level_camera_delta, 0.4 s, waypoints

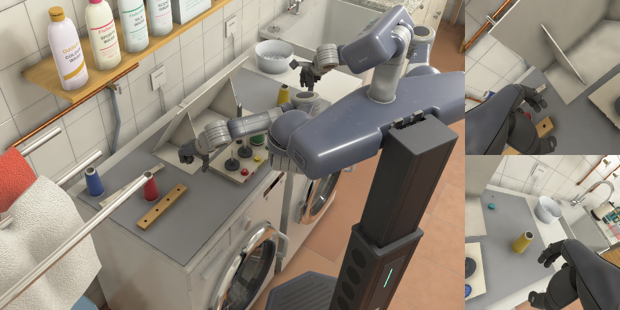R 276 1027 1404, 0 100 0, -13 0 99, 51, tips 15 14 124, 24 80 125, 7 80 126, -10 40 66, -21 39 59. L -118 1098 1084, 0 100 0, 76 0 -65, 51, tips 15 -14 124, 24 -80 125, 7 -80 125, -10 -40 66, -21 -39 60. Base. Camera 1229, 0 70 72, 100 0 0

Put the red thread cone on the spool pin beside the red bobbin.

R497500500500500500501t500500500i500500500m500500500r500500500l500500500 L337488473500491501499i500500500m500500500r500500499l501500500 B500500500
